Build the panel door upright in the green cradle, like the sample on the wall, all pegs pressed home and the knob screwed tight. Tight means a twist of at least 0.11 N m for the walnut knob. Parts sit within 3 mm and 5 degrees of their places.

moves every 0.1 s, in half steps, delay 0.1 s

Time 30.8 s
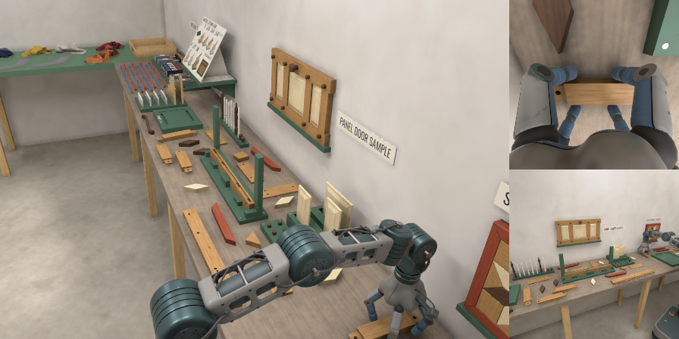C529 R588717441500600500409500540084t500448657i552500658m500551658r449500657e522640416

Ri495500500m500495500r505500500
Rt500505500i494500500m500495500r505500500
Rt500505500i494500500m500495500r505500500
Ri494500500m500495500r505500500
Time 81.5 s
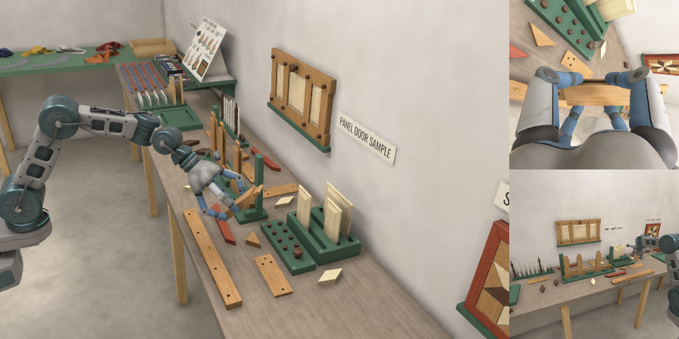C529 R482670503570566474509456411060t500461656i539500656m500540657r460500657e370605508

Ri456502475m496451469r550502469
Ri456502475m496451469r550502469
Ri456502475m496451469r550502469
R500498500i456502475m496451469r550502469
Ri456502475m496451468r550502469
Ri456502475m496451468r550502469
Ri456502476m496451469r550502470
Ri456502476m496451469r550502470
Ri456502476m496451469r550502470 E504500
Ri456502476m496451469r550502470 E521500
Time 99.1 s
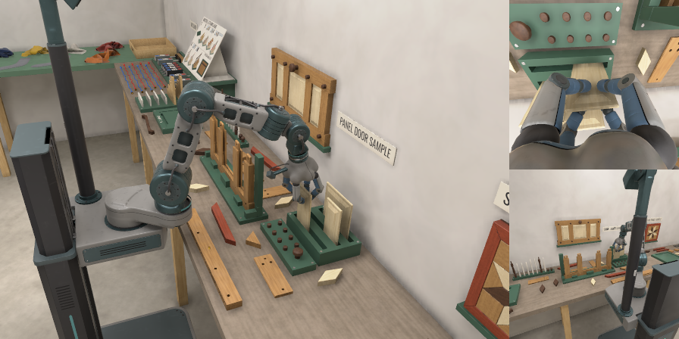C529 R537682540518597518539476589021t500480655i520500656m500520656r480500656e457598521

R500448506499496498500
R498444514496492501500
R493432531489482503500
R488420551482470505500
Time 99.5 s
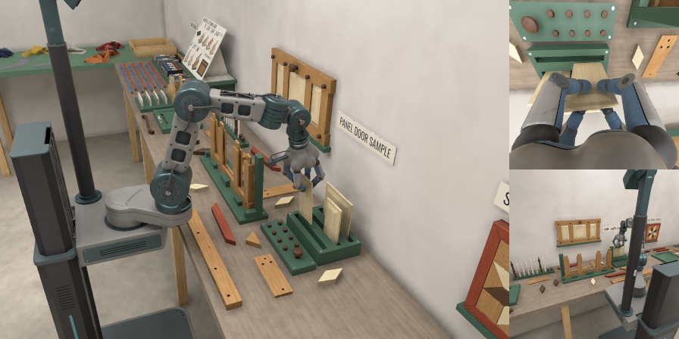C529 R537671541518597517536477590020t500480655i520500656m500519656r480500656e455597522

R479418575477462508500
R472426594476458512500
R467436605478464511500
R462446608483474508500e515506583
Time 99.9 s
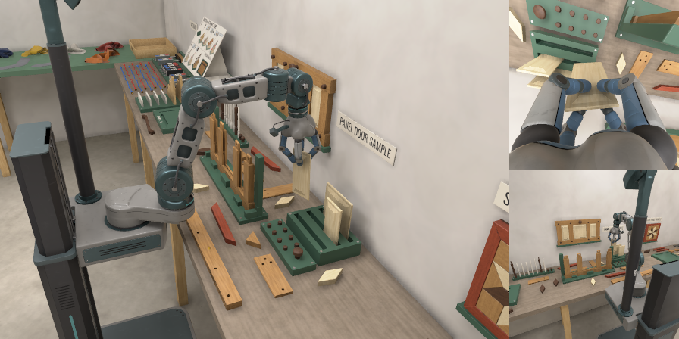C529 R533655555510599506512493599020t500480655i520500656m500519656r480500656e459598532

R458454609488482505500
R455458612491490502500
R451462609494498498500
R448464606497504495500
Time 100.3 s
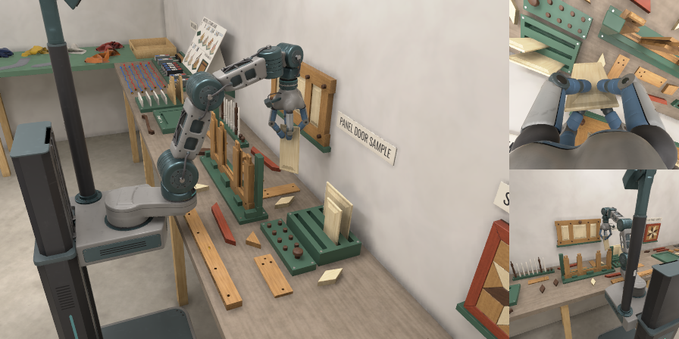C529 R524644579506600497498503600020t500480655i520500656m500519656r480500655e460599548

R446466607500508492500t500527483m501458466
R442468606505514489500
R436470603509518488500
R432470597513520489500
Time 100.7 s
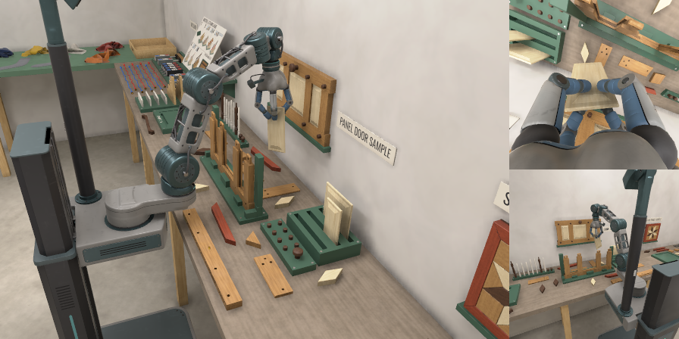C529 R513636602512599497505503600020t500480655i520500656m500519656r480500655e456600561

R427470594515522492500i455500463m501458466
R421470590517522492500m501458466
R415472584518522495500m501458466
R410472579519522499500m501458466
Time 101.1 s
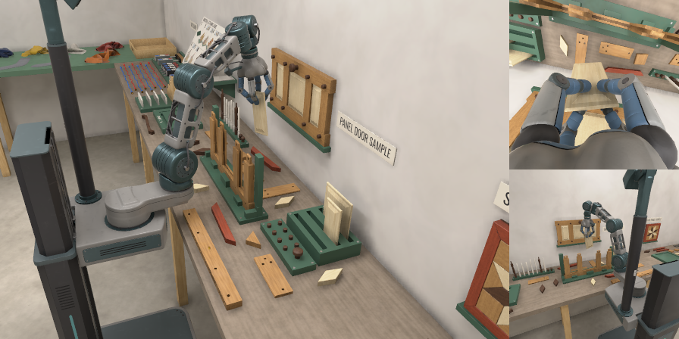C529 R497630623519598505520492598020t500480655i520500656m500519656r480500655e448598569

R406476572518520503500m502458466
R401478566517518505500m502458466
R394480560514512508500m502458466
R394486554509508511500m502458466
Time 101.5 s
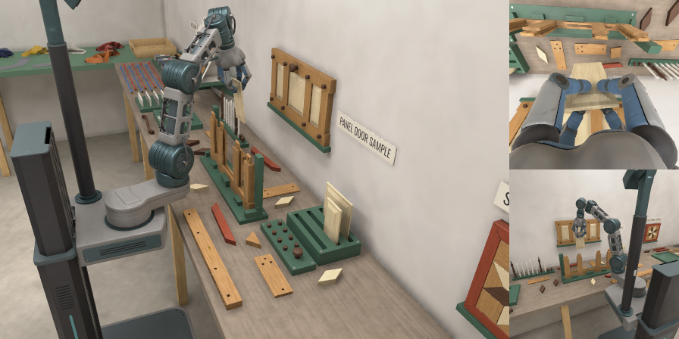C529 R477625639520597514535479591020t500480655i520500656m500519656r480500655e438597574

R409500544503504511500m502458466
R433514533497500512500m502458467
R477518523495498509500m502458467
R516516517m502458467
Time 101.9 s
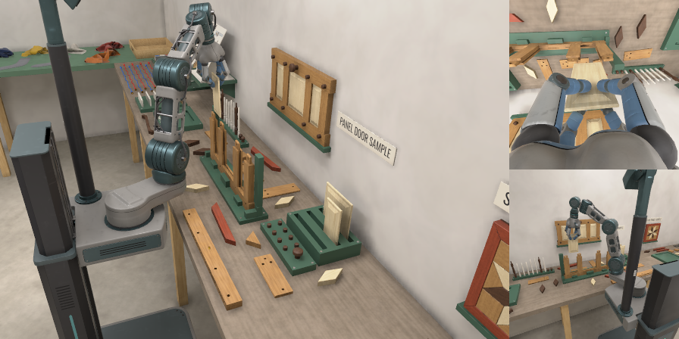C529 R457624649513598516540480589020t500480655i520500656m500519656r480500655e431597579

R523510508m502458467
Rt501527484m502458467
Rm502458467
Rm502458467
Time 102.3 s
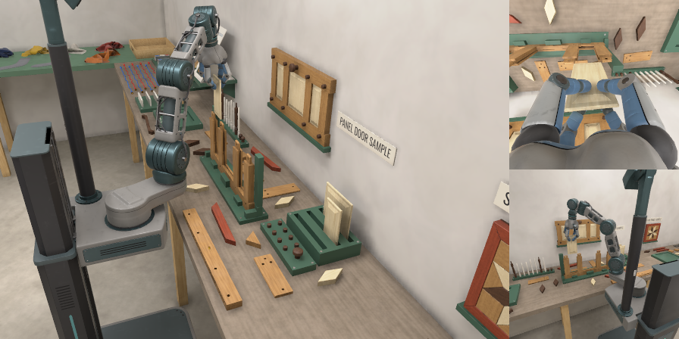C529 R459627651511598515540481590020t500480655i520500656m500519656r480500655e433598582

R500500500m502458467
R499508502i455499462m502458466
R498518501m502458466
R499524502501502498500m502458467
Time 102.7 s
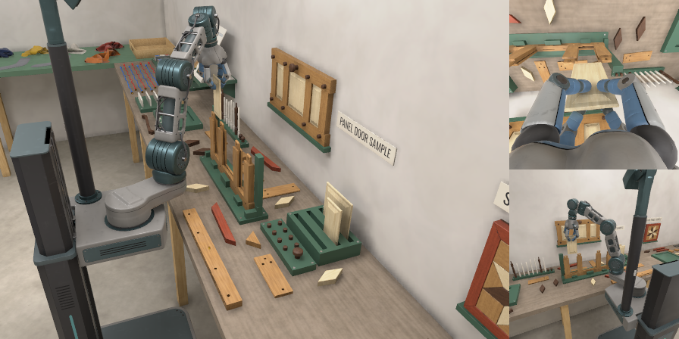C529 R459627652511598516540481590020t500480655i520500656m500519656r480500655e433598581

R500524500m502458467
R498524499m502458467
R498524499m502458467
R498520499m503458467
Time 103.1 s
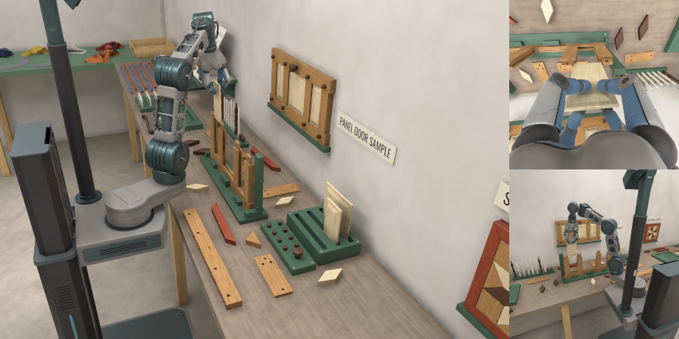C529 R459633652512598516540481589020t500480655i520500656m500519656r480500655e432597580

R500516500m503458467
R500516500m503458467
R501514498499500502500t501526484m503458467r541499467
R501508498t501526484m503458467r541499467
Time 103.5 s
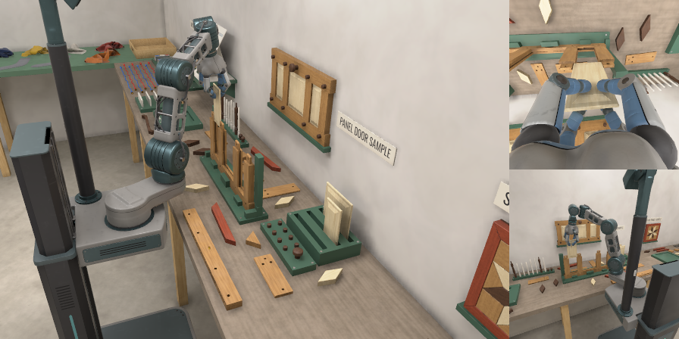C529 R459637652512598516540481589020t500480655i520500656m500519656r480500656e433597580

Rt501526484m503458467r541499467
Rt501526484m503458467r541499467
Rt501526484i455499462m503458467r541499467
R500502500t501526484i455499462m503458467r541499467
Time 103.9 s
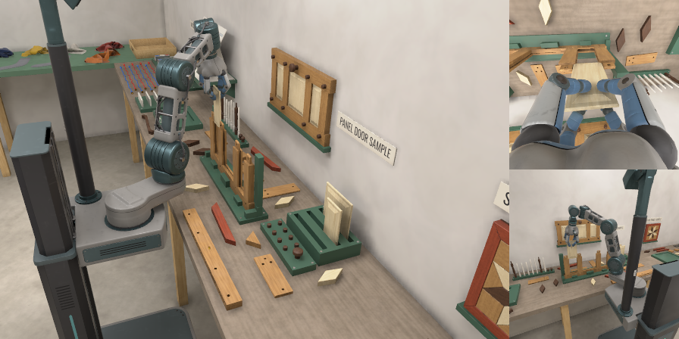C529 R459638652512598516541481589020t500480655i520500656m500519656r480500655e433597580

R500516500t501526484i455499462m503458467r541499467
R500530500t501526484i455499462m503458467r541499467
R500540500t501526484i455499462m503458467r541499467
R502544499t501526484i455499462m503458467r541499467e557530526
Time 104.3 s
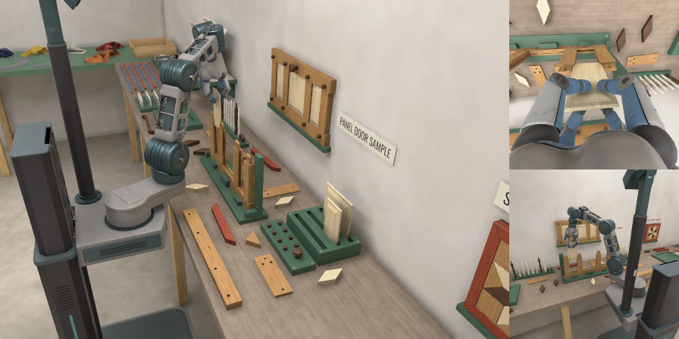C529 R459642652512598516540481589020t500480655i520500656m500519656r480500655e436599583

R502544499t501526484i455499462m503458467r541499467e562536509
R503550497t501526484m503458467r541499467e556546499
R499560498t501526484m503458467r541499467e544556498
R498568499t501526484i455499461m503458467r541499467e533568501
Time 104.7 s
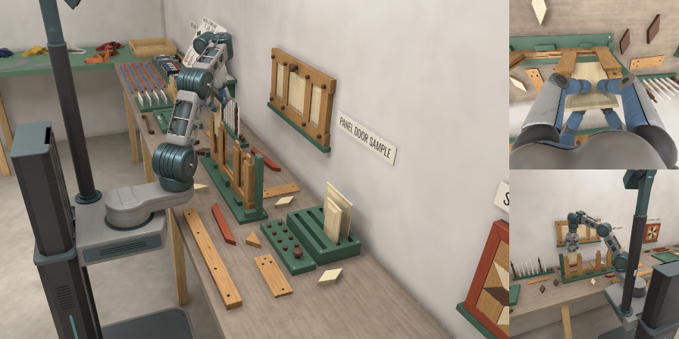C529 R459652652512598516540481589020t500480655i520500656m500519656r480500655e448606586

R500570500t501526484i455499461m503458467r541499467e523570500
R499566498t501526484i455499461m503458467r541499467e515566498
R498554499t501526484i455499461m503458467r541499467e507558496
R500540500t501526484i455499461m503458467r541499467e504542493
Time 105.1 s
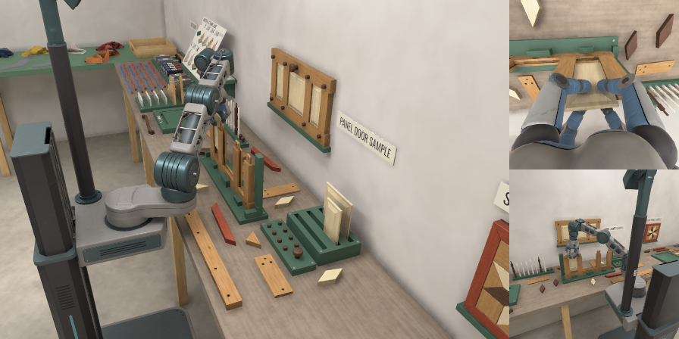C529 R459667652512598515541481589020t500480655i520500656m500519656r480500655e453621586

R500528500t501526484i455499461m503458467r541499467
R500522500t501526484i455499461m503458467r540499467
R500522500t501526484i455499461m503458467r540499467
R500518500t501526484i455499461m503458467r540499468
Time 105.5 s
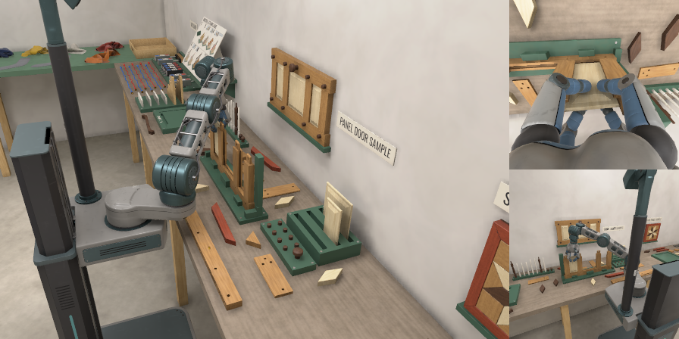C529 R459673652512598516541481589020t500480655i520500656m500519656r480500655e454628586

R501510498t501526484i455499461m503458467r540499468
Rt501526484i455499461m503458467r540499468
Rt501526484i455499461m503458467r540499468
Rt501526484i454499461m504458467r540499468
R500500500t501519490i465499475m503468479r530499480
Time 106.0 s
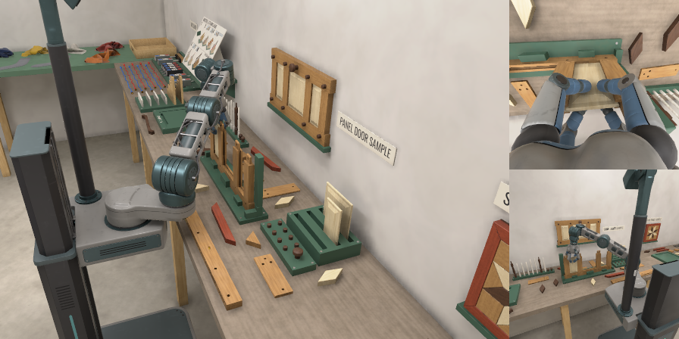C529 R459675652512598516540481589020t500480655i520500656m500519656r480500655e454630586

R500484500t500506497i489500494m501490495r510500495e495490488
R502464501t500499500i501500500m500501500r499500500e493474481
R501446498t500497500i503500500m500503500r497500500e492456483
R498442499t500495500i506500500m500506500r495500500e491450487
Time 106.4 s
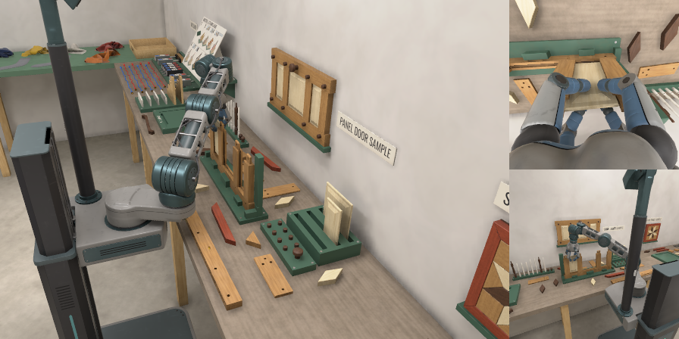C529 R459670652511598515541481589024t500478655i522500657m500521656r478500656e453628584

R500442500t500491501i510500500m500511500r491500500
R501440498t500489502m500510501r490500501
R500440500t500494501m500507501r493500501
R500442500t500498501i503500501r497500501
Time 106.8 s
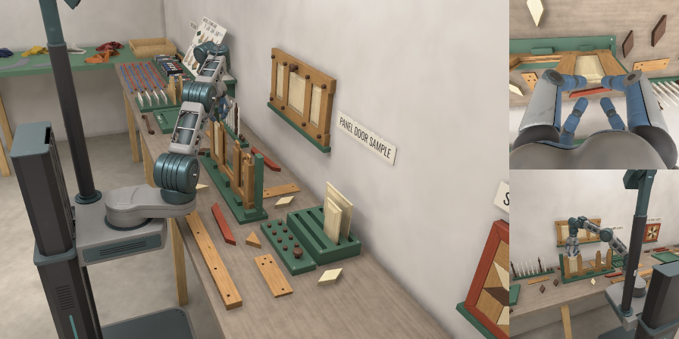C529 R459657652511598515541481589044t500468657i531500657m500531657r469500657e451616581

R501442498501498498500
R509438490502498499500
R528432473505496495500
R550432454506492493500
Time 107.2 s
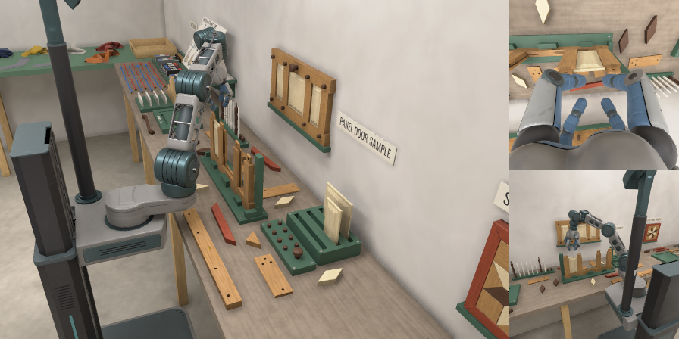C529 R460644650512598517539480590046t500467657i533500658m500532657r467500657e448606578

R574448435504488493500
R587470424500488494500
R595490418495490495500
R596502416493494496500
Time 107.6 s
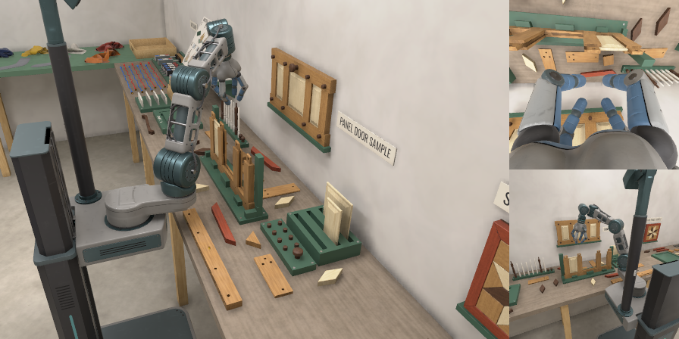C529 R477635636515597520531477592046t500467657i533500658m500532657r467500657e447599565

R594510416490496497500
R592516413490496499500
R589520410492498500500
R588520408494500500500
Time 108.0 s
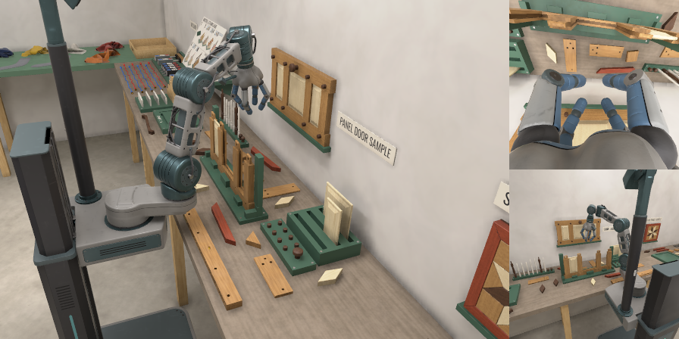C529 R497638617515598514527482595046t500467657i533500658m500532657r467500657e451598555

R584520407496500501500
R580522406496502501500
R577522401498504501500
R576524398499506502500
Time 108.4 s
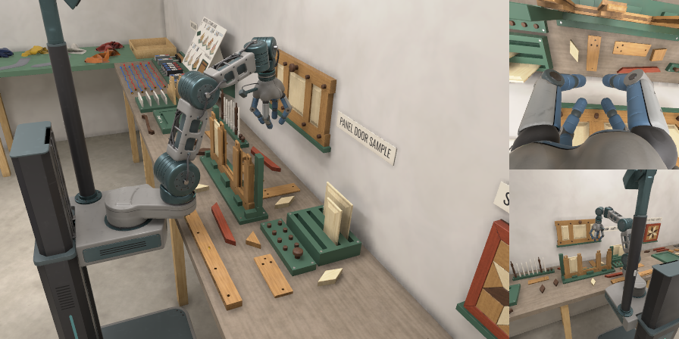C529 R514643597514598511528486595046t500467657i533500658m500532657r467500657e456598546

R570524397499510502500
R566522396500512500500
R563522393502512501500
R561524390502514499500
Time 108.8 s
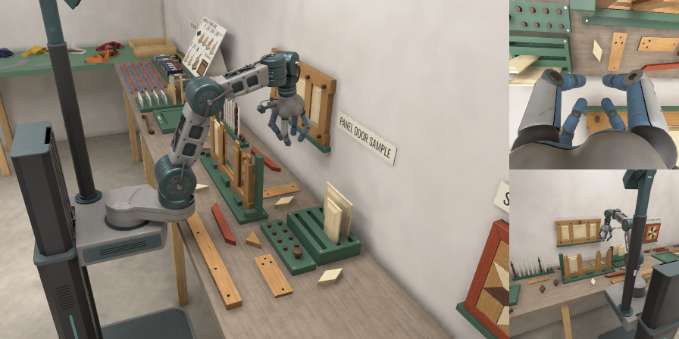C529 R529649574513599510535486593046t500467657i533500658m500532657r467500657e461600536

R557524389502512499500
R555526389502510499500
R554526388501510496500
R551528390500506494500
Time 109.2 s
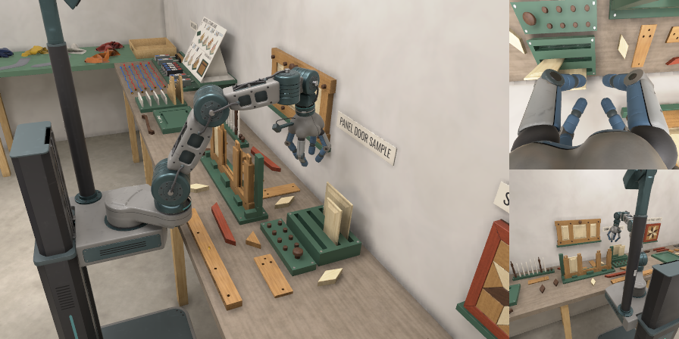C529 R541655550514598511543484589046t500467657i533500658m500532657r467500657e466602525

R548530387500502492500
R548536393499498489500
R545544411495494488500
R538548436494492490500
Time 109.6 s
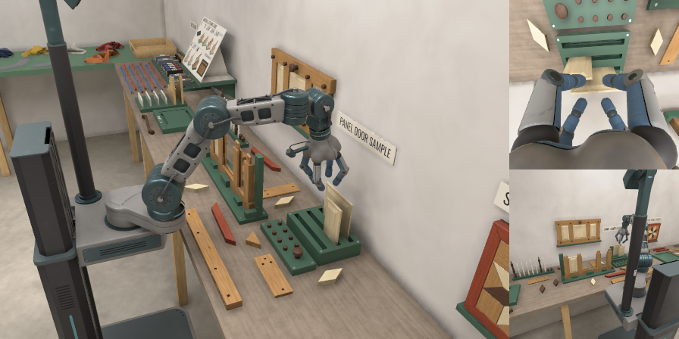C529 R552663527520597511542481589046t500467657i533500658m500532657r467500657e469606513

R529546469496494493500
R520538495
R509520505
R503506505498500499500
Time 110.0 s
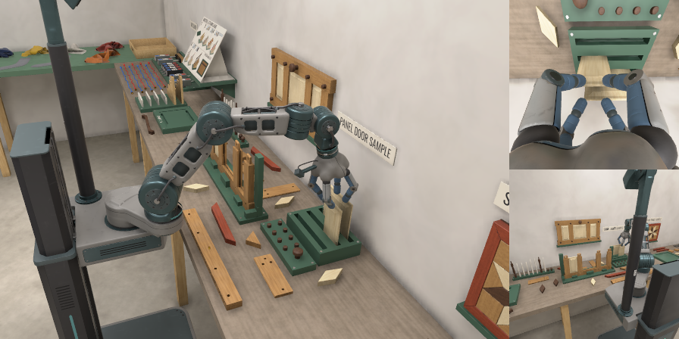C529 R558672520523597510538482591046t500467657i533500658m500532657r467500657e471608509

R499500502
hold
hold
hold
hold
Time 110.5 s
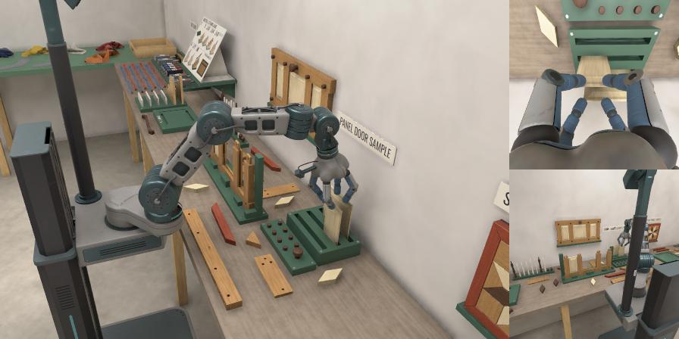C529 R558672521523597509538482591046t500467657i533500658m500532657r467500657e471608510

R501498502
hold
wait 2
R500514500
R502530501
